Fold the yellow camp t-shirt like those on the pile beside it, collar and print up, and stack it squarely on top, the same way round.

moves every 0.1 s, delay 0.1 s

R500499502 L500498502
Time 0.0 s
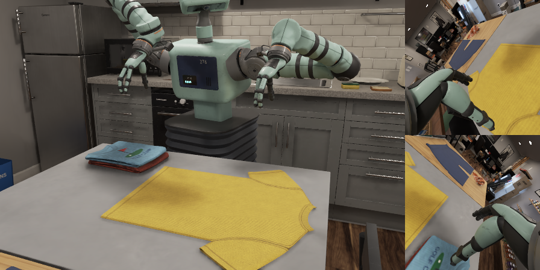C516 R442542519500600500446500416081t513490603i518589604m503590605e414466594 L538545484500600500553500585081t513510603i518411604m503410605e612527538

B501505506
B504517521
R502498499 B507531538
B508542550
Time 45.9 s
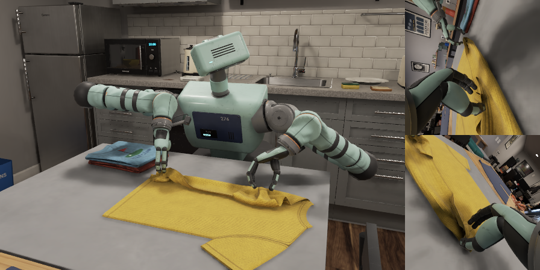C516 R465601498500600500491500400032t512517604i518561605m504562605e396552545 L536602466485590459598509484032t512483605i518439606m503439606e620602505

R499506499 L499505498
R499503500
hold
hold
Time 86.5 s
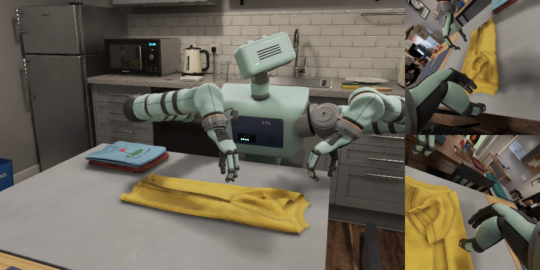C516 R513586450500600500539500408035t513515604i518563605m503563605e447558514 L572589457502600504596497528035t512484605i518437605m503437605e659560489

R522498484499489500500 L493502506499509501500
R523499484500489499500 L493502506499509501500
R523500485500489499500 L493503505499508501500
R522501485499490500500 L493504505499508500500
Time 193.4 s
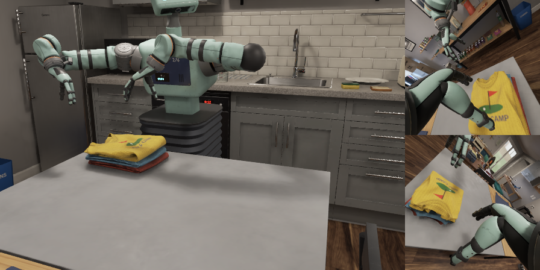C516 R375556550500600500567500425081t513490603i518588604m503590605e334529633 L444554549500600500599500515081t513510603i518411604m503410606e539519540

R494491511500503500500 L526493484500497500500
R494492511500503500500 L525493484500497499500
R493493511500503500500 L525493483500497499500
R493494512500503500500 L525494483500497500500
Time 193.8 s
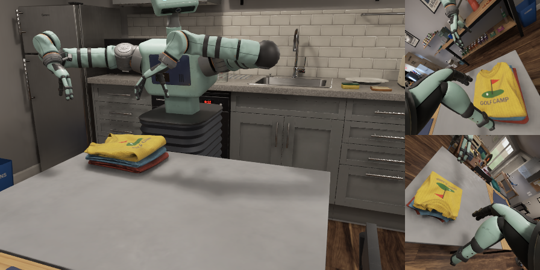C516 R372553554500600500563500422081t513490603i518588604m503590605e333526638 L455552541501600500598499519081t513510603i518411604m503410606e550517545

R493494512501503500500 L524495485499497500500
R494494511501502500500 L523496486499497500500
R494495510500502500500 L522497486500498500500
R494496509500502500500 L521498487500498499500
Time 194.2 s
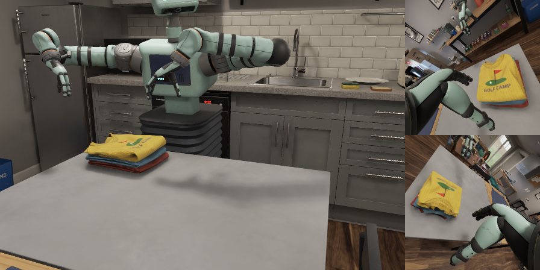C516 R369551559500600500560500420081t513490603i518588604m503590605e332523644 L465551535500600500597500523081t513510603i518411604m503410606e560516551

R494496509500502500500 L519498488500498499500
R495497508500502500500 L516498490500498500500
R498498506 L510498495
hold
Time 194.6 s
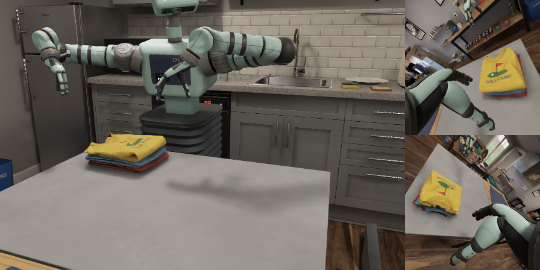C516 R367550562500600500558500418081t513490603i518588604m503590605e332522648 L472550530500600500597500526081t513510603i518411604m503410606e564515554

hold
R500499500
hold
hold
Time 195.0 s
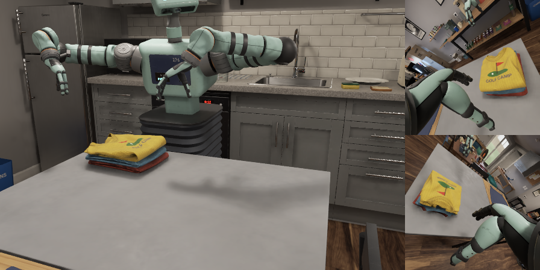C516 R366551562500600500558500418081t513490603i518588604m503590605e332522648 L472550530500600500597500526081t513510603i518411604m503410606e564515554

R500498502
hold
R500499501
hold
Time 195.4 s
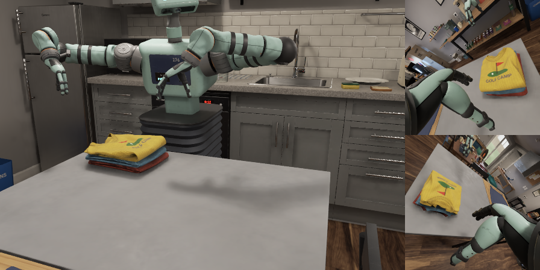C516 R366550562500600500558500418081t513490603i518588604m503590605e332522648 L472550530500600500597500526081t513510603i518411604m503410606e564515554

hold
hold
hold
hold
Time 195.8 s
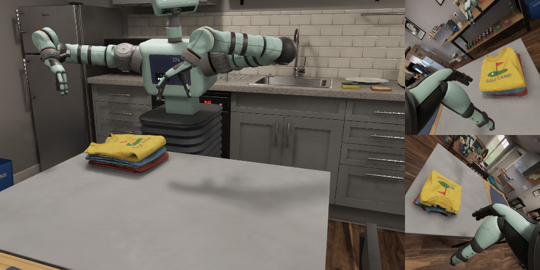C516 R366551562500600500558500418081t513490603i518588604m503590605e332522648 L472550530500600500597500526081t513510603i518411604m503410606e564515554

hold
hold
hold
hold
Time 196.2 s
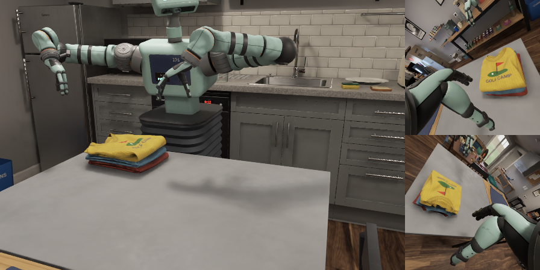C516 R366551562500600500558500418081t513490603i518588604m503590605e332522648 L472550530500600500597500526081t513510603i518411604m503410606e564515554

done
